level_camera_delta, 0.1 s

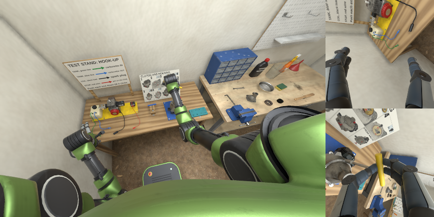R 114 693 657, 37 58 72, 27 -81 52, 7, tips 0 -12 144, 12 12 146, -12 13 146. L -457 686 235, -47 65 61, 39 76 -51, 126, tips 0 75 145, 12 -74 147, -12 -74 147. Base. Head -12 58. Camera 1834, 0 85 53, 100 0 0

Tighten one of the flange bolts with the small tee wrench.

R503500506500566500493t500524487i500481491m500479490 L500500500500500500500 B500500500
